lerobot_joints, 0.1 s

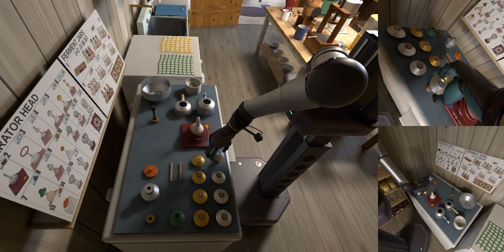R joints -55 70 -36 129 -23 -57 43, 401 139 81, 2 0 -100, 88 48 2, 55, tips 15 12 124, 24 82 125, 6 82 125, -10 40 64, -21 40 58. Torso joints 883. Base. Camera 562 585 801, -4 -64 -77, -100 1 4
{"j1.pos": -54.7, "j2.pos": 69.8, "j3.pos": -36.1, "j4.pos": 129.2, "j5.pos": -23.2, "j6.pos": -56.6, "j7.pos": 43.2, "grip.pos": 57, "thumb_x.pos": 14.8, "thumb_y.pos": 11.9, "thumb_z.pos": 124.2, "index_x.pos": 23.6, "index_y.pos": 82.1, "index_z.pos": 125.3, "middle_x.pos": 5.9, "middle_y.pos": 82.1, "middle_z.pos": 125.4, "ring_x.pos": -9.7, "ring_y.pos": 40.0, "ring_z.pos": 64.2, "little_x.pos": -21.5, "little_y.pos": 39.8, "little_z.pos": 57.5, "t1.pos": 882.6, "forward.pos": 0.0, "left.pos": 0.0, "turn_left.pos": 0.0}

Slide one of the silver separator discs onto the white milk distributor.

{"j1.pos": -52.8, "j2.pos": 58.7, "j3.pos": -42.5, "j4.pos": 132.8, "j5.pos": -35.7, "j6.pos": -53.3, "j7.pos": 45.7, "grip.pos": 55, "thumb_x.pos": 14.8, "thumb_y.pos": 13.6, "thumb_z.pos": 124.2, "index_x.pos": 23.5, "index_y.pos": 81.5, "index_z.pos": 125.3, "middle_x.pos": 6.0, "middle_y.pos": 81.5, "middle_z.pos": 124.6, "ring_x.pos": -9.8, "ring_y.pos": 40.0, "ring_z.pos": 64.8, "little_x.pos": -21.3, "little_y.pos": 39.8, "little_z.pos": 57.4, "t1.pos": 882.3, "forward.pos": -0.1, "left.pos": 0.2, "turn_left.pos": 0.0}
